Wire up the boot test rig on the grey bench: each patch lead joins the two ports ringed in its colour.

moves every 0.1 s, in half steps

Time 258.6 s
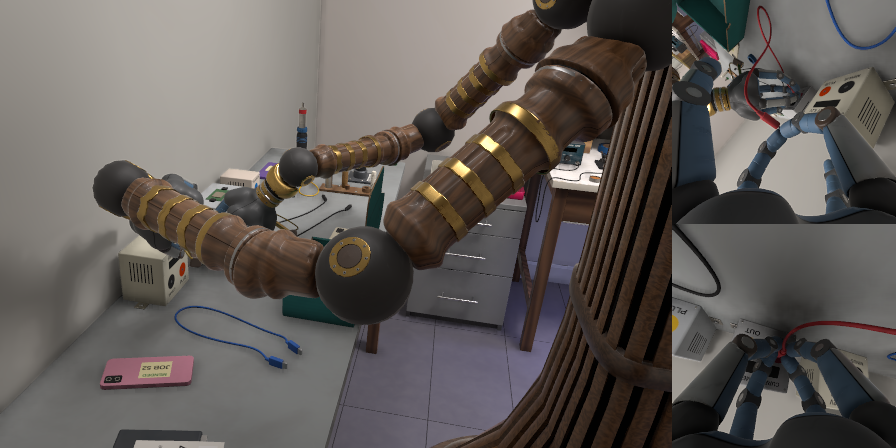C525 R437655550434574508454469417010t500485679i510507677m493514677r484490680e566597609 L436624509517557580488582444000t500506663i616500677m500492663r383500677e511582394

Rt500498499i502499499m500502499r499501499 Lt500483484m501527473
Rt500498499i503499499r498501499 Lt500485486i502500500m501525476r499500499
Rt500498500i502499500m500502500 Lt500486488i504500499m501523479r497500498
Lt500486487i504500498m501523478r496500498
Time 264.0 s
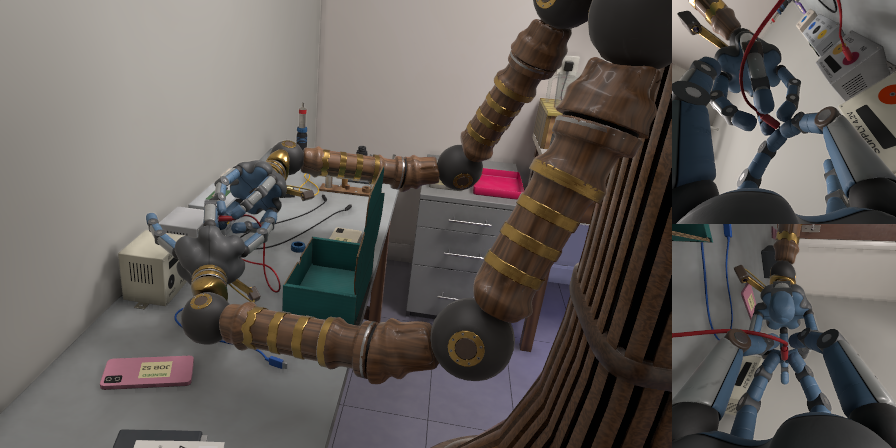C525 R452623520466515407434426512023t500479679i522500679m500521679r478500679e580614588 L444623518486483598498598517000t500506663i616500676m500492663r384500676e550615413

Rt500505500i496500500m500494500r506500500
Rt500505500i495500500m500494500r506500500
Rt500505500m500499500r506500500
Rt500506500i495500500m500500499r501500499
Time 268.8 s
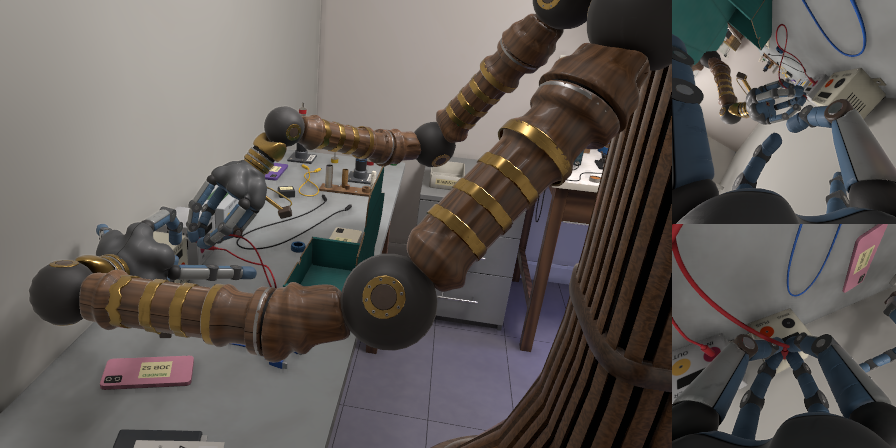C525 R437637523444576467432435466010t500487679i515501678m501516680r486499679e565603598 L435621479527524593485597479017t500518663i644500659m500482663r360500663e518590394

hold
R503500501r521501487
hold
hold
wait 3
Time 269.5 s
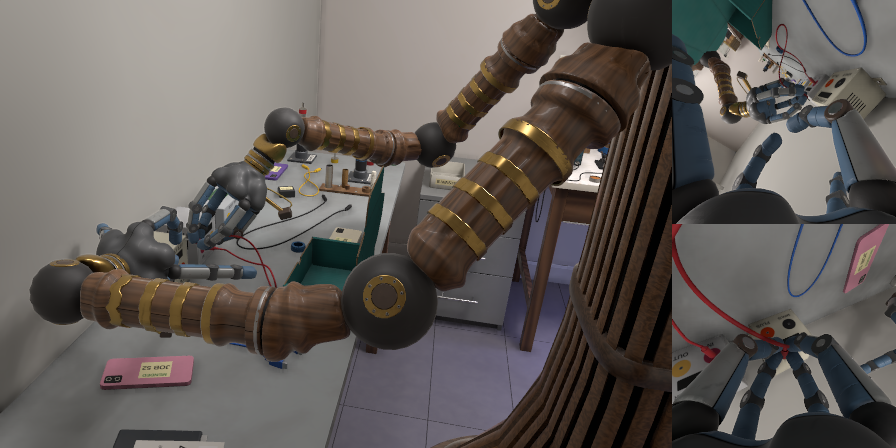C525 R437637523444576467432435466010t500486679i515501678m501516680r485499679e565604598 L435621479527524593485597479017t500518663i644500659m500482663r360500663e518590394

R503500501 L503496503
hold
L503498501
hold
hold
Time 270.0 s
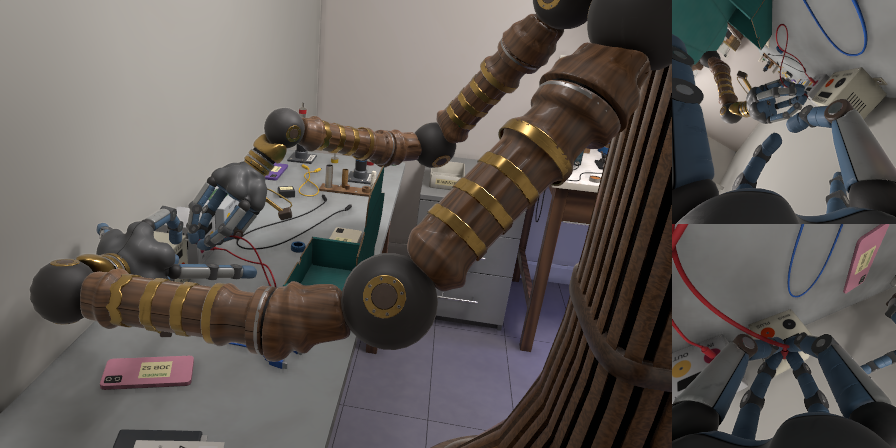C525 R437637523444576467432435466010t500486679i515501678m501516680r485499679e565604598 L435621479527524593485597479017t500518663i644500659m500482663r360500663e518590394

R504516498518500497500
R503538497537500495500
R500550494547500493500t500515492i480499488m499477486r522501486
R497554493549500493500t500517490i477499486m499474484r525501484
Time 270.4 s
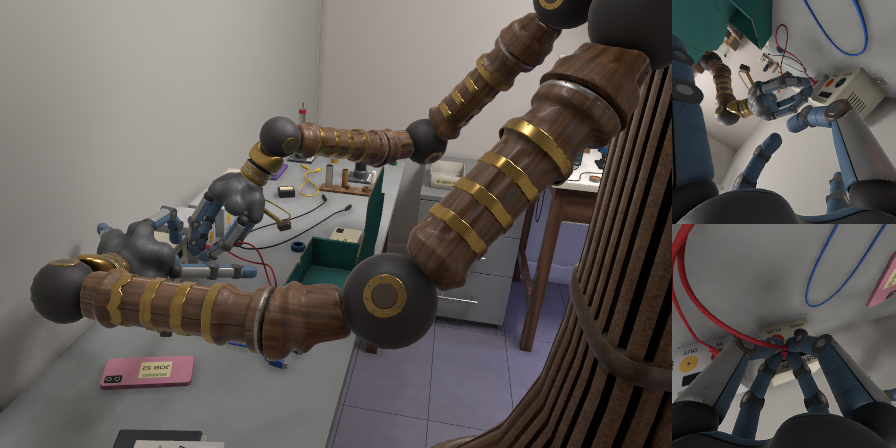C525 R437645523447584485430447453010t500486679i515501678m501516680r486499679e557600595 L435621479527524593485597479017t500518663i644500659m500482663r360500663e518590394

R493550494544500492500t500518489i475499484m499472482r527501482
R494542496534500494500t500519488i474499483m499470481r529501481
R496524500520500496500t500514491i481499488m499477486r521501486
R499510503t500514492i481499489m499478487r521501487
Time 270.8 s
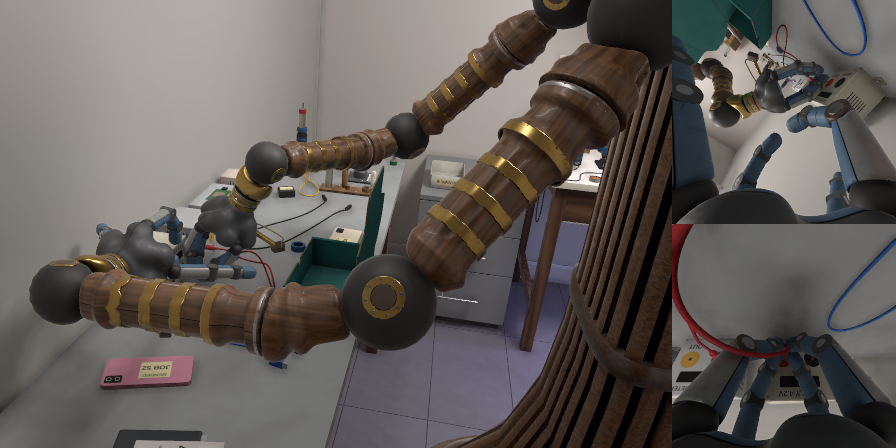C525 R436654523451587507428465441010t500487679i515501678m501516680r486499679e547596589 L435621479527524593485597479017t500518663i644500659m500482663r360500663e518590394

R499502503
R497500503
R494498502t500514492
R494498502
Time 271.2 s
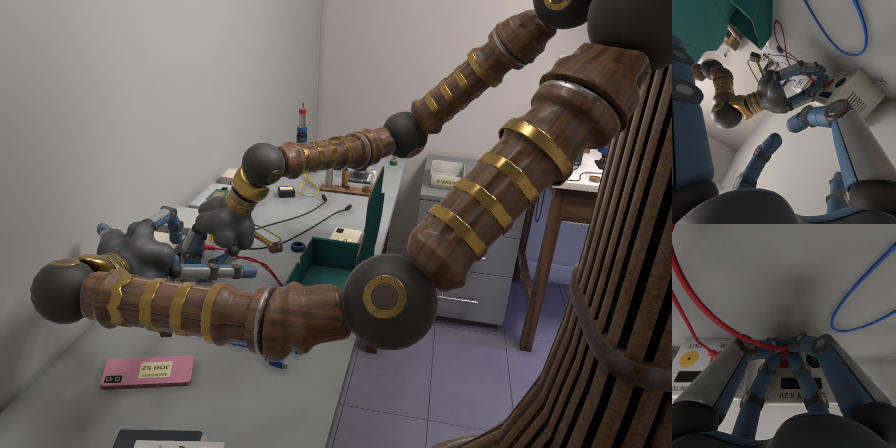C525 R434655523452587508427465441010t500486679i515501678m501516680r486499679e546595588 L435621479527524593485597479017t500518663i644500659m500482663r360500663e518590394

hold
R501498502
hold
hold
hold
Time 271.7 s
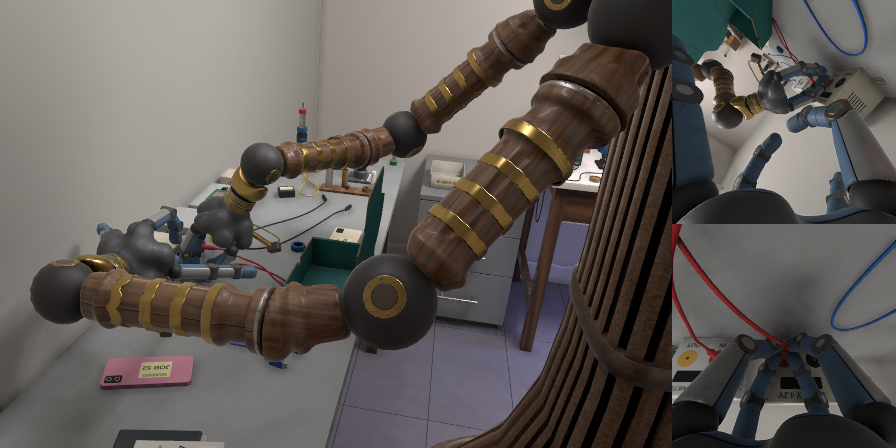C525 R434655523452587507427465441010t500486679i515501678m501516680r486499679e545595588 L435621479527524593485597479017t500518663i644500659m500482663r360500663e518590394

R497498503
R493498503t500516490i478499486m499475484r523501485
R491498504t500518489i476499484m498473482r526502483
R489498505t500520488i473499482m498471481r528502481
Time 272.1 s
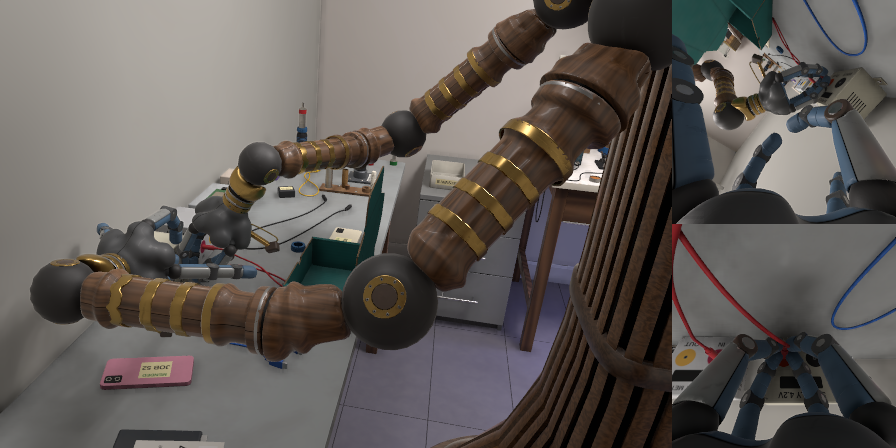C525 R433655523452587507427465441010t500486679i515501678m501516679r486498679e545595588 L435621479527524593485597479017t500518663i644500659m500482663r360500663e518590394

R487500505
R486498508e487488499
R484498509e485486500
R480500510
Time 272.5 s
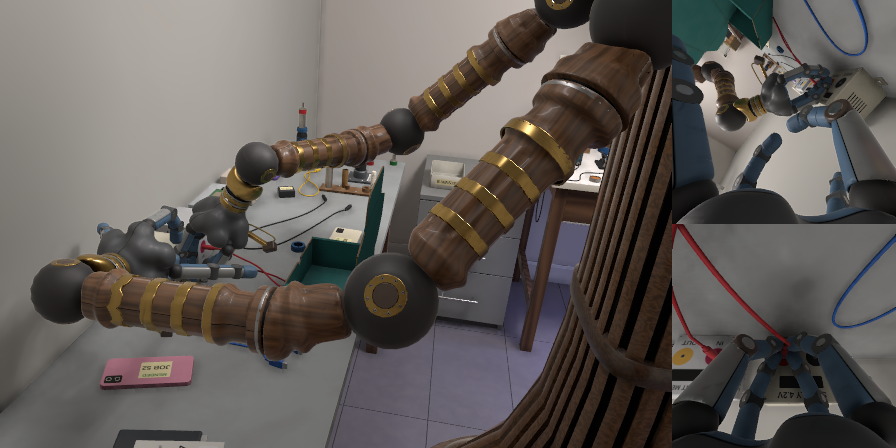C525 R432655523452588507427465441009t500486679i516500679m502514679r487497678e543593588 L435621479527524593485597479017t500518663i644500659m500482663r360500663e518589395

hold
R486500508
R492500508
R498500505
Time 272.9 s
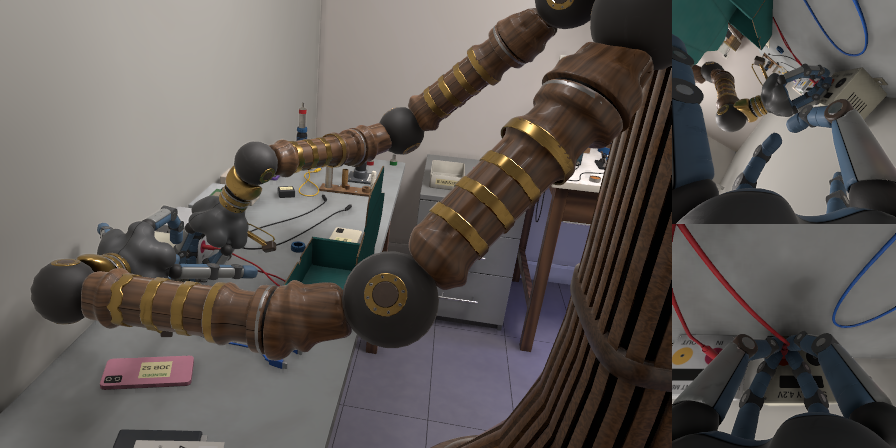C525 R432655523452587507427465441009t500486679i516500679m502514679r487496678e543593588 L435621479527524593485597479017t500518663i644500659m500482663r360500663e518589395

R498498505
R498498505
hold
hold
Rt500510494i486500492m499485492r514501492
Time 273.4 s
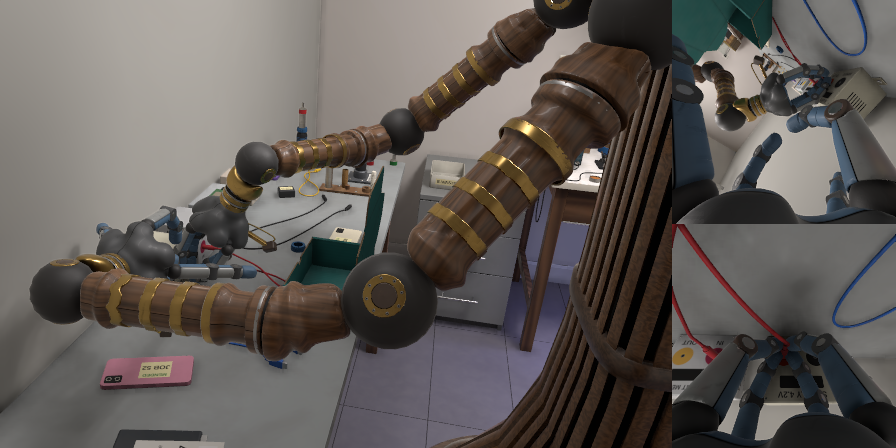C525 R432655523452587507427465441009t500486679i516500679m502514679r487497678e543594588 L435621479527524593485597479017t500518663i644500659m500482663r360500663e518589395

Rt500499500i499500500m500499500r501500500
Ri501500500m500501500r499500500
Rt500499500i501500500m500501500r499500500
Rt500499499i501500499m500502499r498501499
Rt500498499i502500499m499503499r497501499
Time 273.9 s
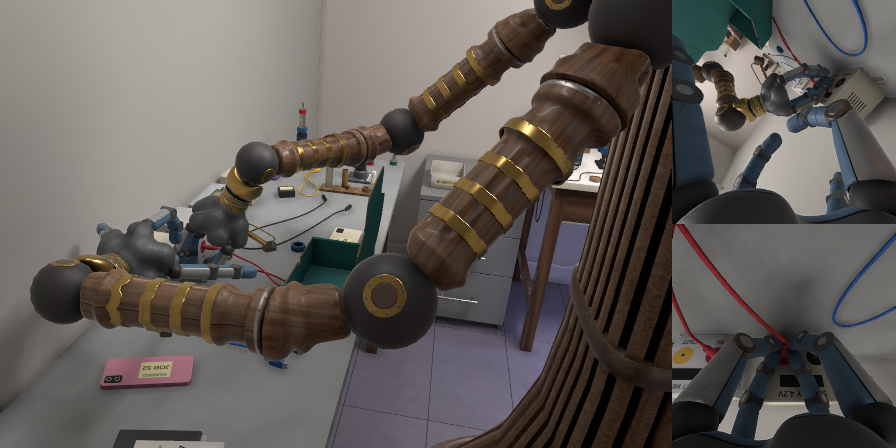C525 R432655523452587507428465441014t500483680i519500679m503516679r486496678e543594588 L435621479527524593485597479017t500518663i644500659m500482663r360500663e518589395

Rt500492499i508500499m498510499r489503500
Ri509500500m497511500r486504501
Rt500495500i506500500m496513501r484506502
Ri500500501m495513503r484506504
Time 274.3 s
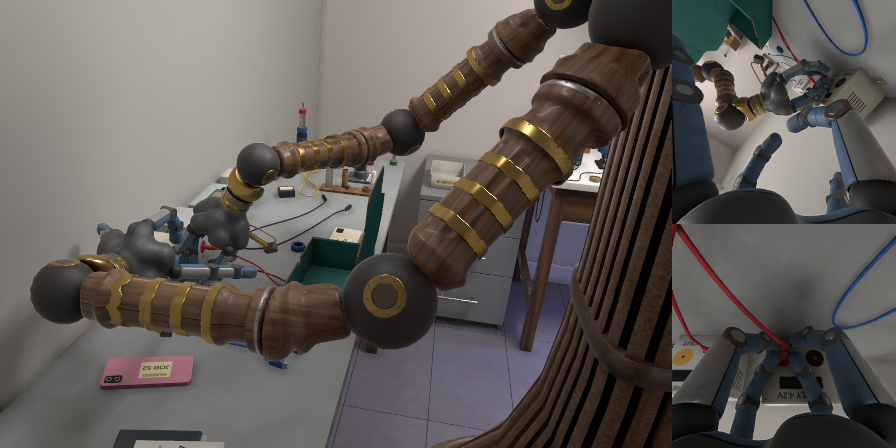C525 R432655523452587507428465441024t500475679i526500678m503519675r483496674e544594588 L435621479527524593485597479017t500518663i644500659m500482663r360500663e518589395

Rm494512504r483507505
Rm494512505r483508506
Rm494512505r483508507
Rm495512505r482508507
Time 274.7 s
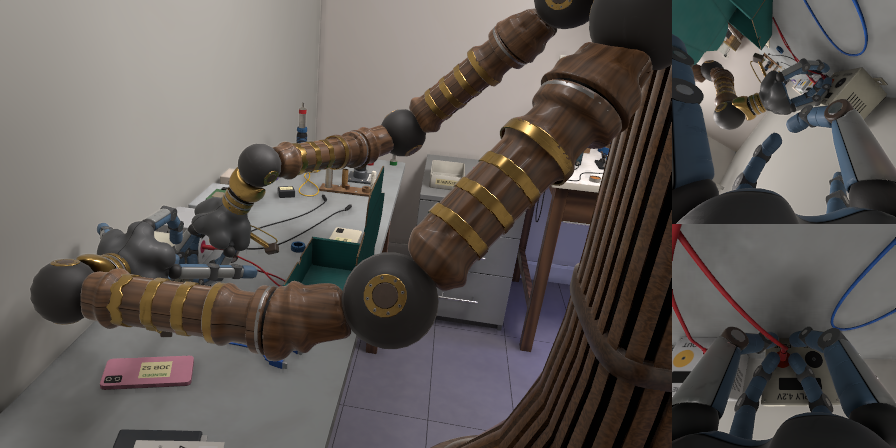C525 R433655523451587507428465441028t500475679i525500679m501522677r480497675e544594588 L435621479527524593485597479017t500518663i644500659m500482663r360500663e518589395

R490488508m495512505r482509507
R493478509r482509507
R493452509m494511505r482510507
R493420509m494509504
